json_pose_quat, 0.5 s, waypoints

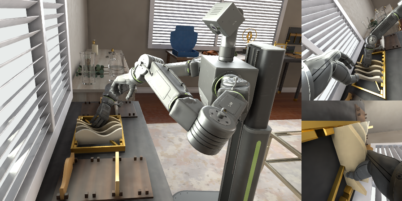R 643 -2 802, 59 10 -80, -27 96 -8, 7, tips 12 29 105, 17 50 106, 2 47 104, -11 47 101, -23 45 92. L 497 147 1027, 16 -24 -96, -76 59 -27, 26, tips 12 -20 104, 18 -59 105, 3 -58 105, -11 -59 102, -23 -60 92. Base. Camera 413 988 1331, -2 -93 -36, -100 0 6
{"right": {"position": [0.643, -0.002, 0.802], "rotation": [0.318, -0.141, 0.938, 0.006], "gripper": 0.007, "thumb": [0.012, 0.029, 0.105], "index": [0.017, 0.050, 0.106], "middle": [0.002, 0.047, 0.104], "ring": [-0.011, 0.047, 0.101], "little": [-0.023, 0.045, 0.092]}, "left": {"position": [0.497, 0.147, 1.027], "rotation": [0.020, -0.431, 0.890, -0.144], "gripper": 0.026, "thumb": [0.012, -0.020, 0.104], "index": [0.018, -0.059, 0.105], "middle": [0.003, -0.058, 0.105], "ring": [-0.011, -0.059, 0.102], "little": [-0.023, -0.060, 0.092]}, "base": [0.000, 0.000, 0.000]}

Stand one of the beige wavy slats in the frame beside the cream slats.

{"right": {"position": [0.642, 0.000, 0.798], "rotation": [0.318, -0.148, 0.937, -0.002], "gripper": 0.012, "thumb": [0.012, 0.026, 0.106], "index": [0.017, 0.053, 0.106], "middle": [0.002, 0.051, 0.105], "ring": [-0.011, 0.050, 0.101], "little": [-0.023, 0.048, 0.092]}, "left": {"position": [0.498, 0.148, 1.026]}}
